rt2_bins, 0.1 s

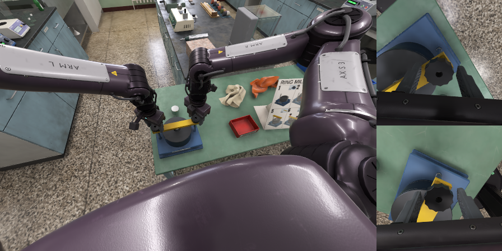R 428 -180 187, 0 0 -100, -91 -41 0, 58. L 451 15 187, 0 0 -100, 71 70 0, 58. Base. Head -20 59. Camera 120 -25 695, 48 -18 -86, -35 -94 0

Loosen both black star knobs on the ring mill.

0 128 128 128 128 128 85 121 128 128 128 128 127 85 121 128 128 128 128 128
